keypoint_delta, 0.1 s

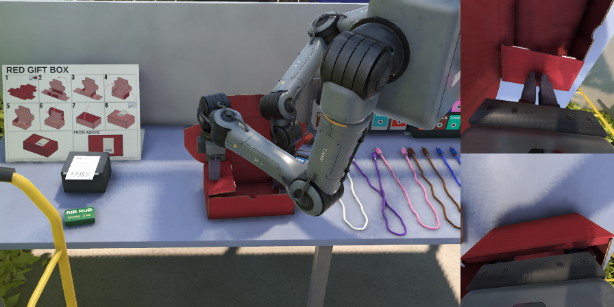R 167 982 1259, 0 100 0, 11 0 -99, 80. L -26 896 1242, 0 100 0, 12 0 -99, 12. Base. Camera 997, 1 56 83, 100 -2 0

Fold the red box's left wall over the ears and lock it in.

R501509499500500500500500500 L510528508499503517499498517 B500500500
